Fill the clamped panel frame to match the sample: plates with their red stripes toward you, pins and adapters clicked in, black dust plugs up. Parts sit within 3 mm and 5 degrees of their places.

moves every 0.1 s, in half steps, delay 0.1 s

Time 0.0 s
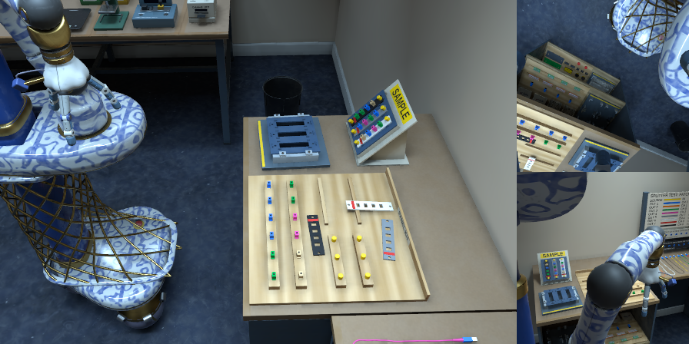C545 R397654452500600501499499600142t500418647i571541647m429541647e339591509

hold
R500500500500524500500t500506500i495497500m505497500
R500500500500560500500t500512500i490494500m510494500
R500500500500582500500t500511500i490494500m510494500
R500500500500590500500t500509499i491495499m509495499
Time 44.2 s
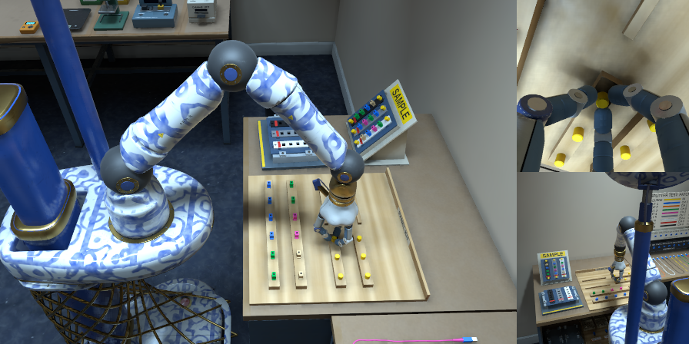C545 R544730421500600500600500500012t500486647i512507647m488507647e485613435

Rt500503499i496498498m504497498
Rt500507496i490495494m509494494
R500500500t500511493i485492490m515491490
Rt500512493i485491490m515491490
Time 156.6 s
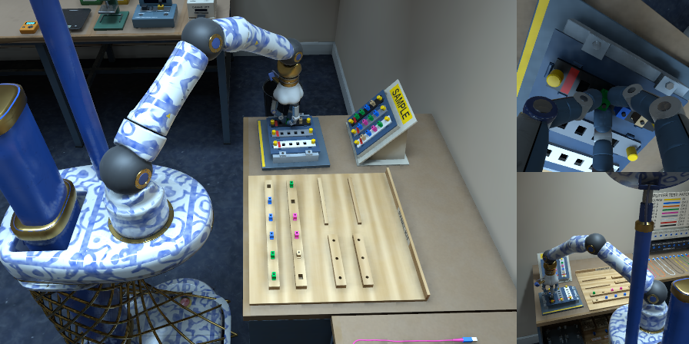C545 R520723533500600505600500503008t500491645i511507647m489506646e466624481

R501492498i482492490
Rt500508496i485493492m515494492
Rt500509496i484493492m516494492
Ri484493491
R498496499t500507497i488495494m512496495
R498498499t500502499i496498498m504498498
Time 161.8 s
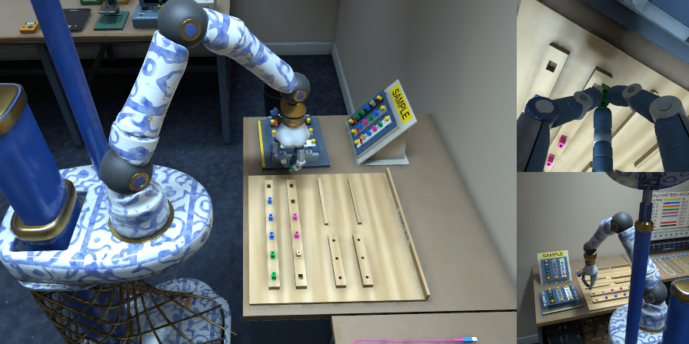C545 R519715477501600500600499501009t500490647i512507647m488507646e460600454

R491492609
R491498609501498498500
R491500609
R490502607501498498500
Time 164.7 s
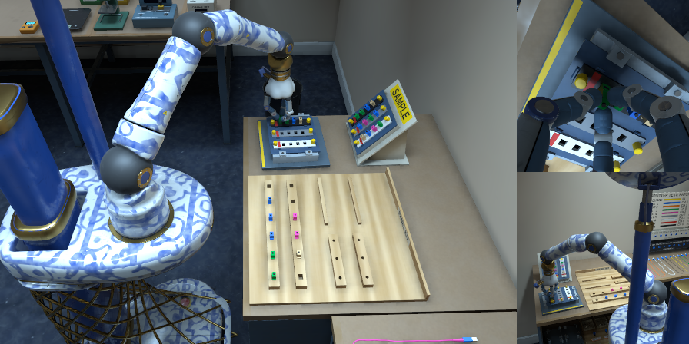C545 R514720533502600500600498509009t500491646i512507646m488508647e461621482

hold
hold
hold
R501500498498502499500t500504498m508496496
R499502497495504496500
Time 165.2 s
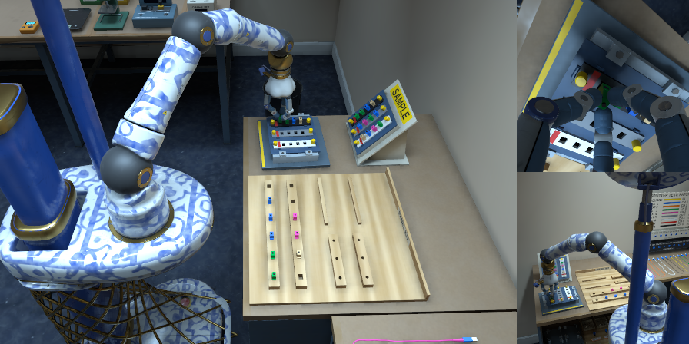C545 R514719533502600500600498509009t500491646i512507646m488508647e461620482

hold
R500502500498502499500
R503504499
R501506498
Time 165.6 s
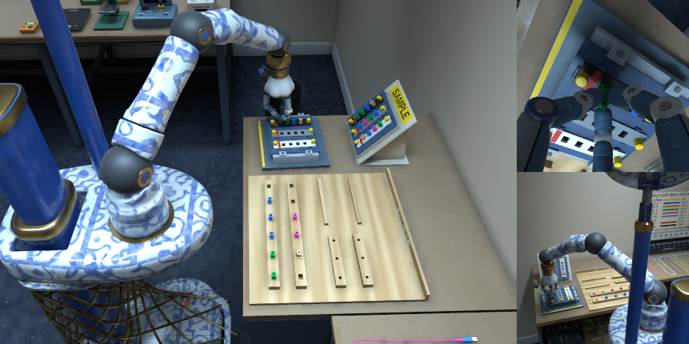C545 R514719533503600498600497507009t500490646i512507646m488507646e461621483

R498504499
R500504500
hold
hold
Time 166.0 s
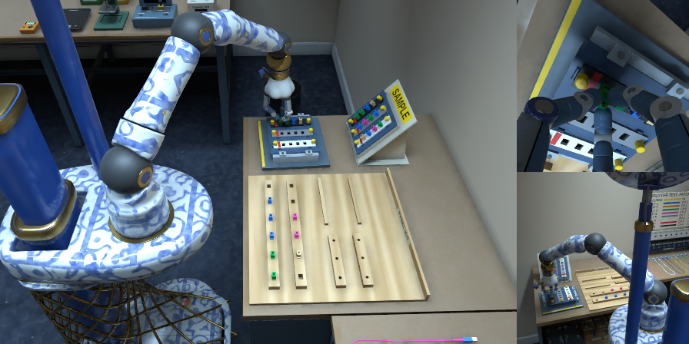C545 R514721533503600497600497507009t500490646i512507646m488507646e461622483

hold
R500504500t499507497i488494494m513494493
R500510500t499512494i482491490m518490489
R500510500i482491489m519490488
R500510500
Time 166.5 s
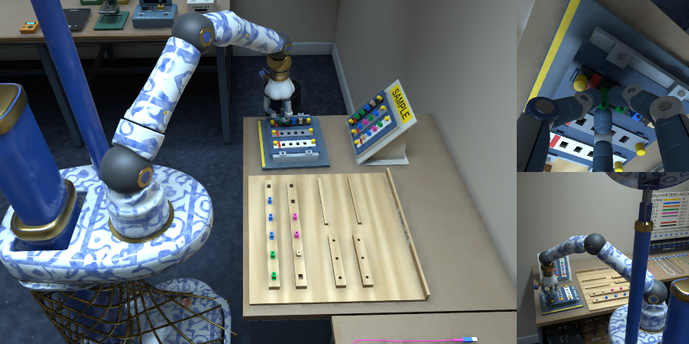C545 R514722533503600497600497507008t500491646i511507646m488507646e461622483

R501512498
R501514498
R498514499t499511494m519492489
R498518499
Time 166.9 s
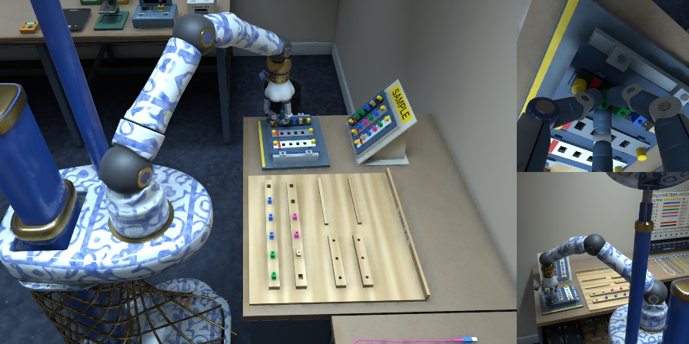C545 R514723533504600498600497507007t500492646i511506646m488506646e461623484

hold
hold
R500502500t500511493i484490490m517491490
R501492498
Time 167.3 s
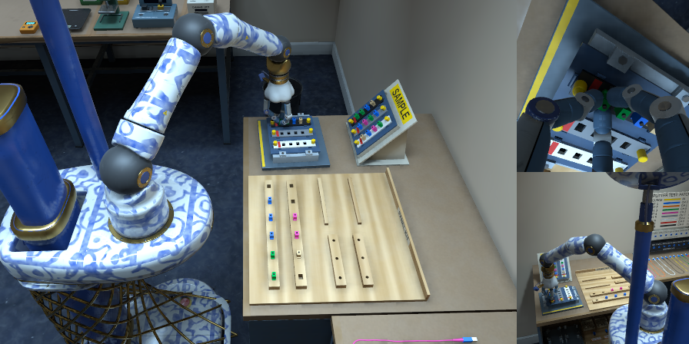C545 R514724533504600498600496507007t500492645i511507646m488507646e461623484

R501492498t500511494i485491491m516491491
hold
Rt500512493i483492490
hold
Rt500500501i502501499m497502499
Rt500500501i504502500m496502500
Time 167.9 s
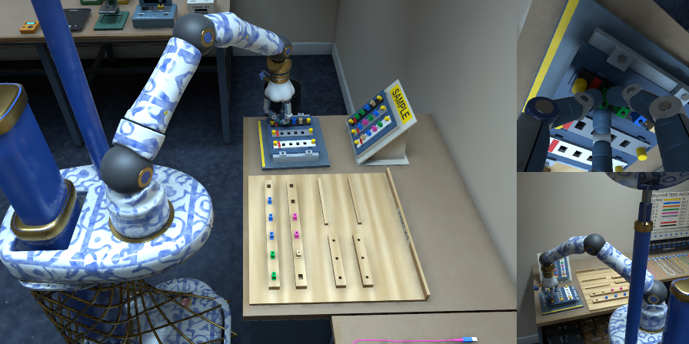C545 R514723533503600498600497507007t500491646i511506646m488506646e461622483

Rt500501500i504502500
R500498500t500501499i504502500m496502500
Ri504502499m496502499
Ri504502499m496502499
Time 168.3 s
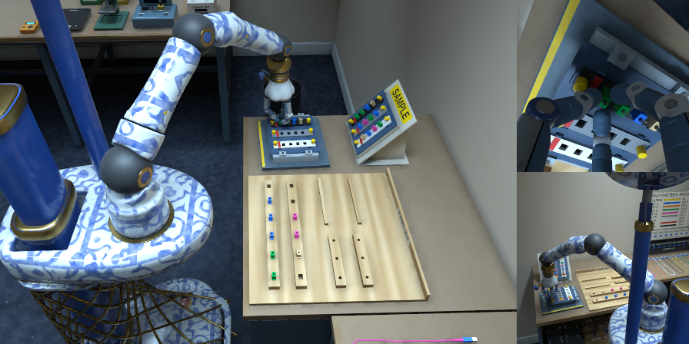C545 R514722533503600498600497507014t500490647i515508646m484508646e461622483

Ri505503500m495503500
Ri505503501m495503501
hold
hold
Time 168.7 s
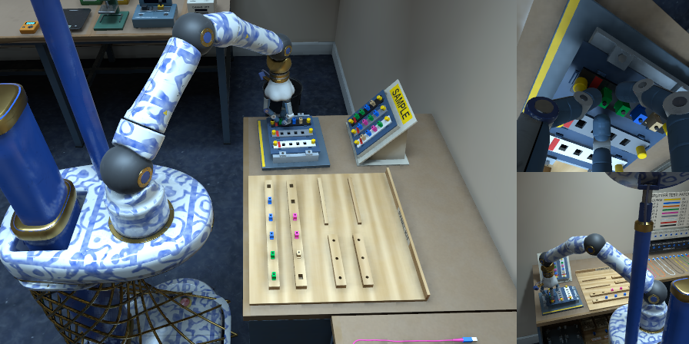C545 R514723533503600498600497507023t500490646i521511646m478511646e461622483

hold
R500496500
R500490500
R500484500
R500482500
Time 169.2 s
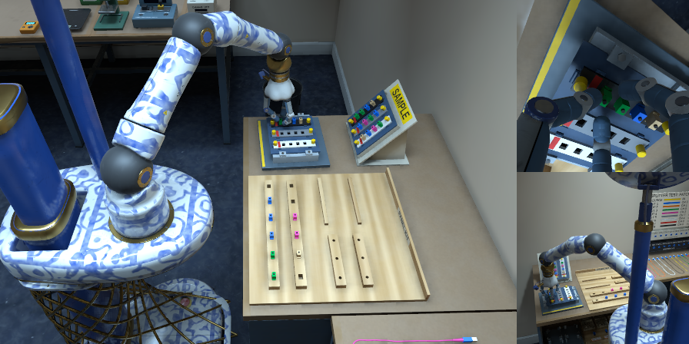C545 R514722533503600498600497507025t500491646i522512646m477512646e461622483

R500486500
Ri501501501m500501501
hold
hold
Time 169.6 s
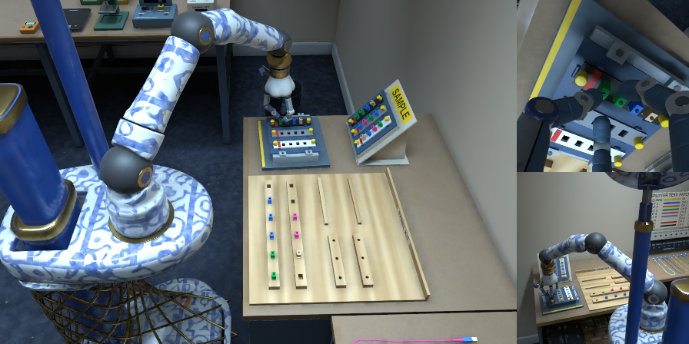C545 R514719533503600498600497507025t500491646i523513647m477513647e460621483

R499492491t500488501i495498500m505498500
R497486478
R495488456
R493496436500502500500t500497500
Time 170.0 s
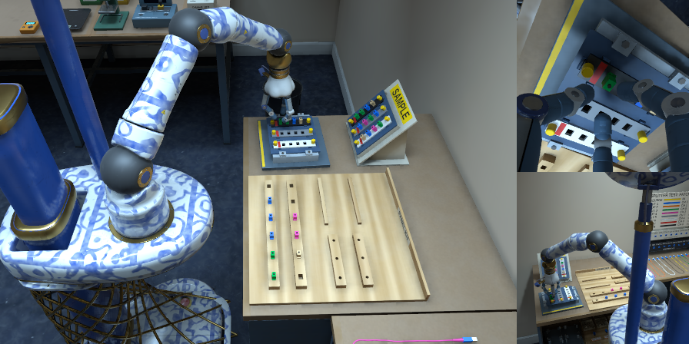C545 R514717528503600498600497507027t500480647i519511647m481511647e459617479

R491498418
R489498405501502503500
R489498399e489458454
R489500399499502502500
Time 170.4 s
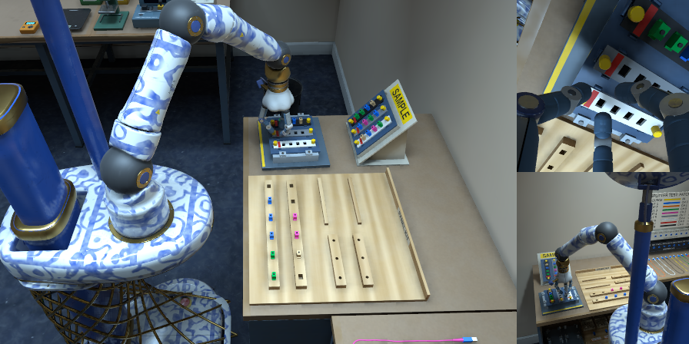C545 R512717511503600499600497506026t500479647i518511647m482511647e458609472

R488500398499502502500
R488498398499504502500
R489498399
R489500399499502502500
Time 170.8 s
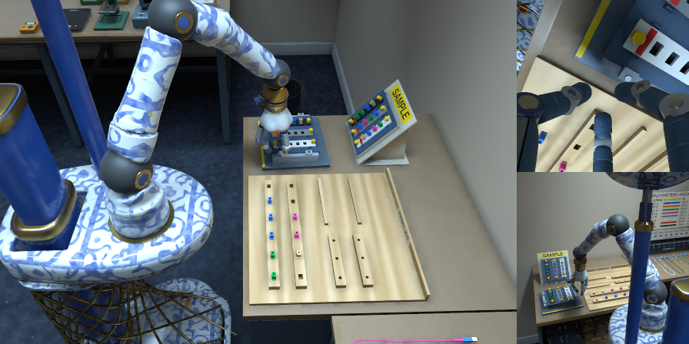C545 R509717488503600500600498503026t500479647i518511647m482511647e455601460

R489500399
R489500399499502502500
R488500398
R489500399497502501500
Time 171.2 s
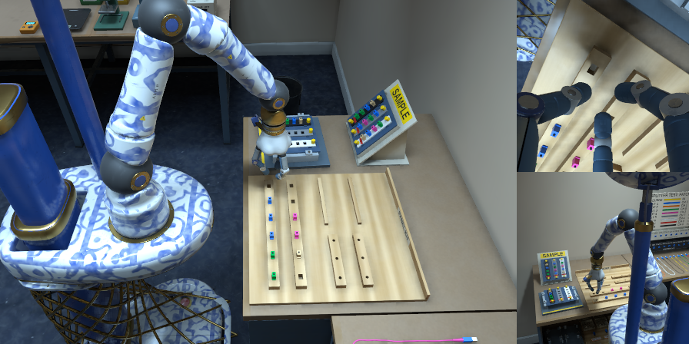C545 R506717463502600500600498502026t500479647i518511647m482511647e453594446

R490504403499504504500
R491510412
R492520427
R493530442498502499500
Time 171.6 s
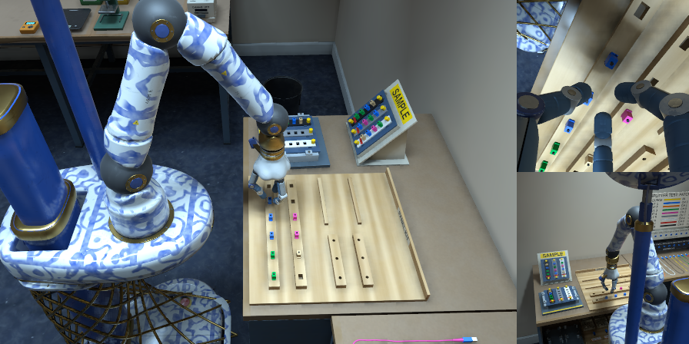C545 R504719445500600501600500501026t500479647i518511647m482511647e453593440

R496536464
R499538485
R501532498
R502522501500500500500
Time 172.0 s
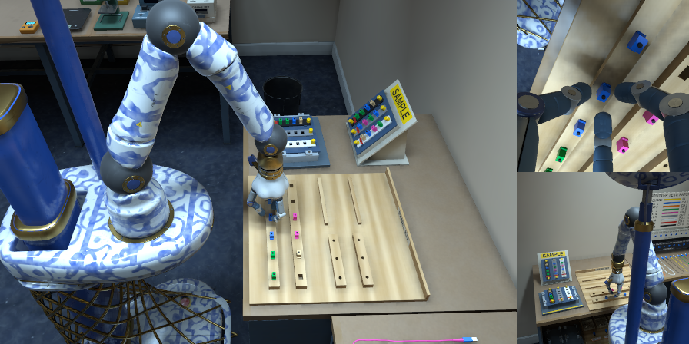C545 R504727439500600500600500500026t500479647i518511647m482511647e459595439

R500510500
hold
hold
hold
R500500500t500506500i496497500m504497500
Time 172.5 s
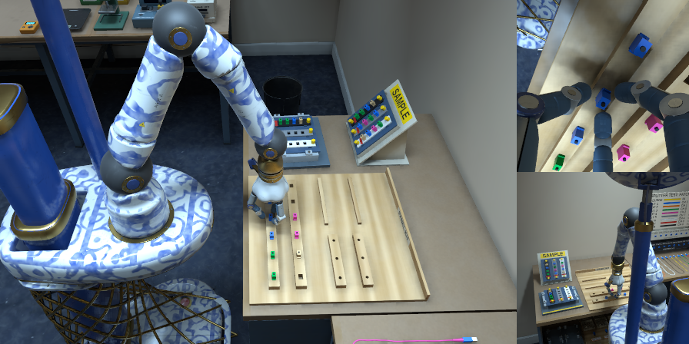C545 R504729439500600500600500500026t500479647i518511647m482511647e461596440

hold
Rt500506500i496497500m505497500
Rt500506500i495498500m505497500
Rt500506500i495498500m505498500
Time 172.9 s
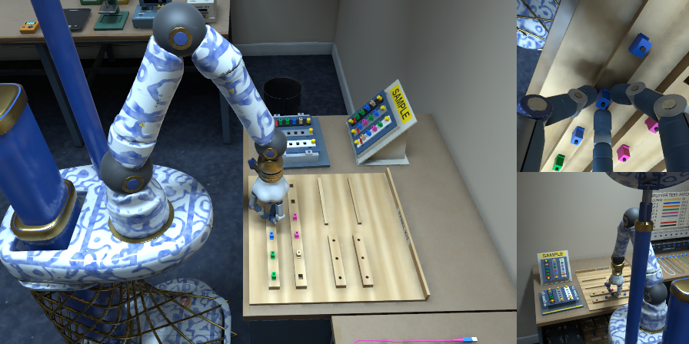C545 R504729439500600500600500500014t500487647i514508647m486508647e461596440

Rt500506500i495498500m505497500
Rt500502499i498499499m503499499
Rt500504497i494496496m507496496
Rt500506496i492495495m509495494
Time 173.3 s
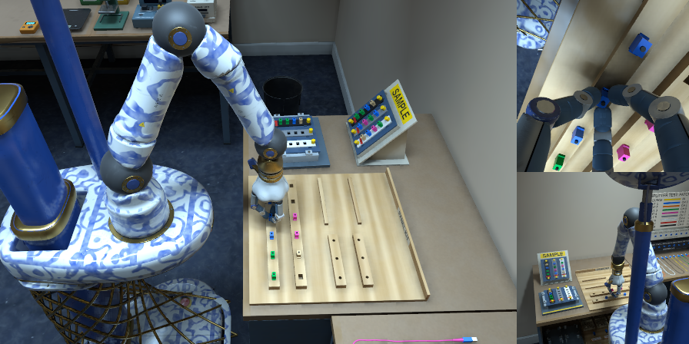C545 R504729439500600500600500500010t500489647i512507647m488507647e461596440

hold
Ri492496496m508496496
Ri492497496
hold
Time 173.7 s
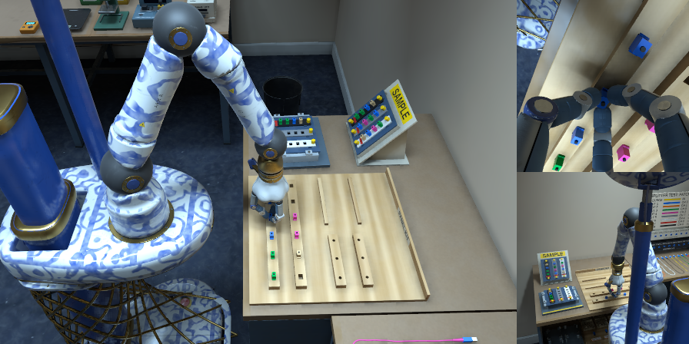C545 R504729439500600500600500500009t500490647i512506647m488506647e461596440

hold
R500482500
R501462503
R505444515
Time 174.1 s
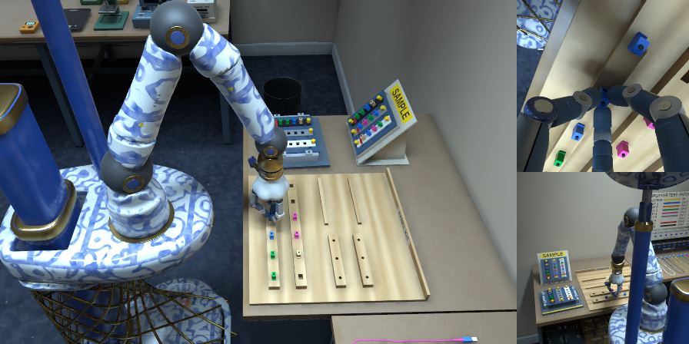C545 R504725439500600500600500500009t500490647i512507647m488506647e458594439

R510438531
R521448561500498500500
R529464587
R535480599e509512546
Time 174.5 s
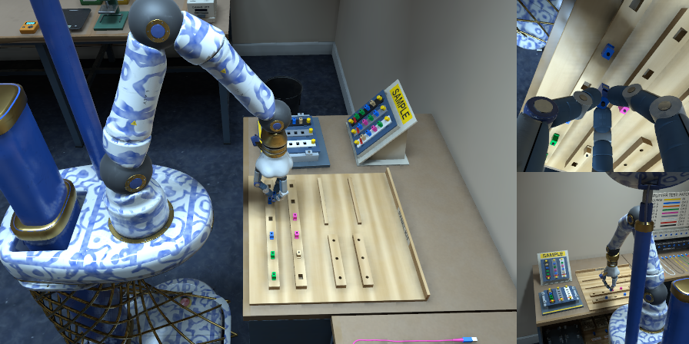C545 R507714449501600500600499501009t500490646i512507647m488506647e452592439

R536492602500498500500
R535498604501498498500
R533500603
R534500601501498498500
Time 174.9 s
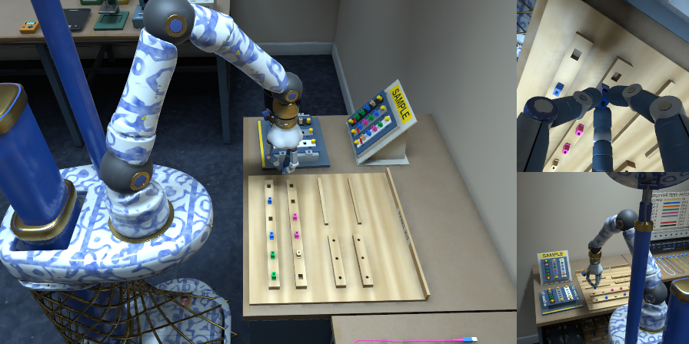C545 R515712471501600499600499501009t500490646i512507647m488506647e455596450

R536500602
R536500602503498497500
R536500602503498497500
R535502599
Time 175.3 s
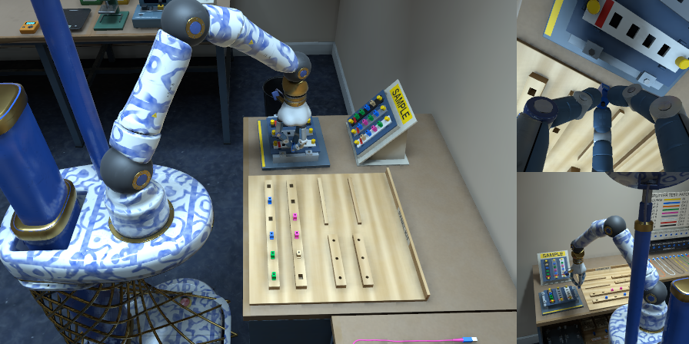C545 R523712494502600499600498503009t500490646i512507647m488506647e461604461

R532504594
R530504583501498496500
R525508573
R518514555
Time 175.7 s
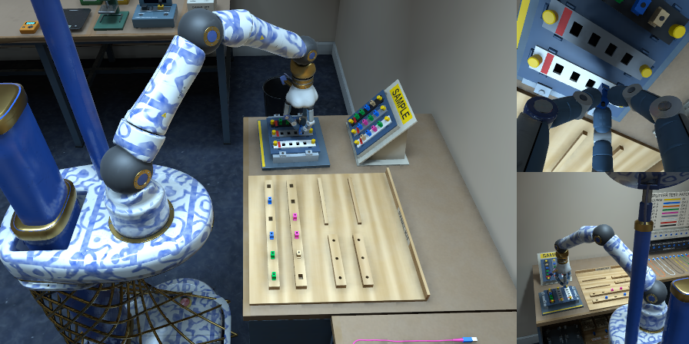C545 R530713516503600499600497504009t500490646i512507647m488506647e468617474

R513522536
R507522517
R502520505
R503512499
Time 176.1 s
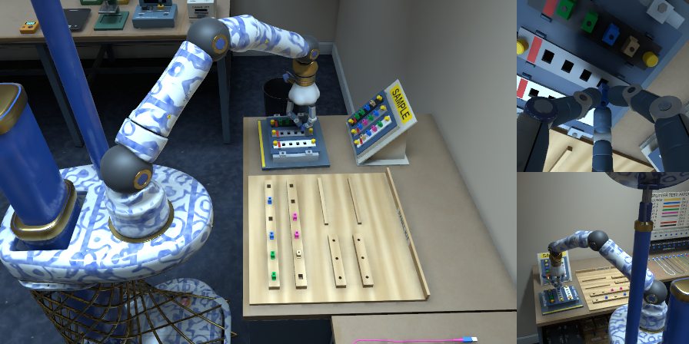C545 R532718521503600499600497504009t500490646i512507647m488506647e470622477

R501504498
hold
hold
R500500500502498501500
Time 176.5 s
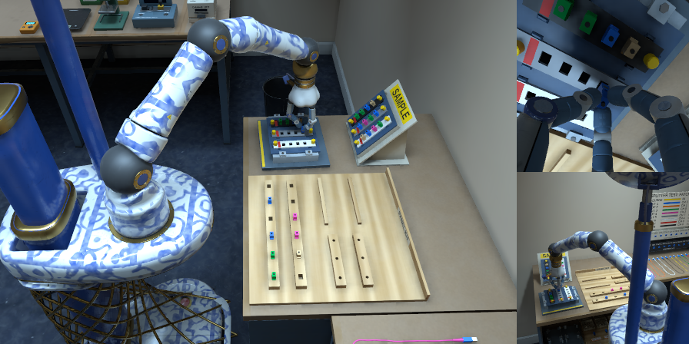C545 R532719521503600500600497504009t500490646i512507647m488506647e470623477

hold
R499502497
Rt500505498m509497496
R500504500
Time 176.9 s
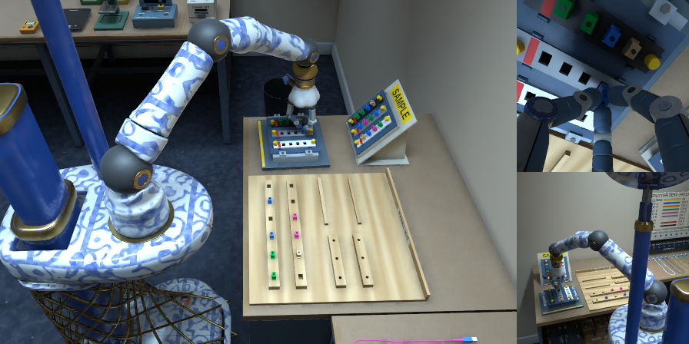C545 R532719521503600501600497505009t500490647i512507647m488507647e470622477

R500504500
R500504500
R500504500
R500504500
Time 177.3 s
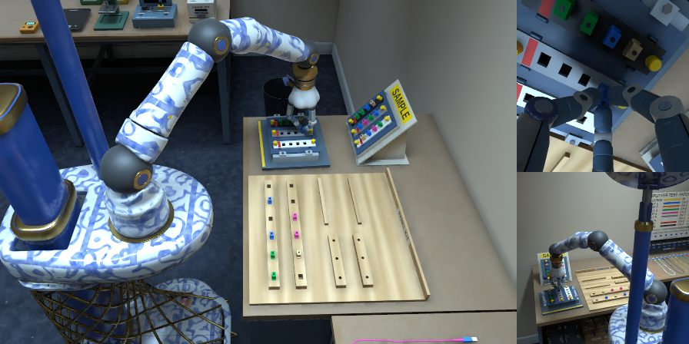C545 R532720521503600501600497505009t500490647i512507647m488507647e471623477

hold
hold
hold
R500504500t500508496i487494493m513494493
R500508500t500513493i482491489m518490489
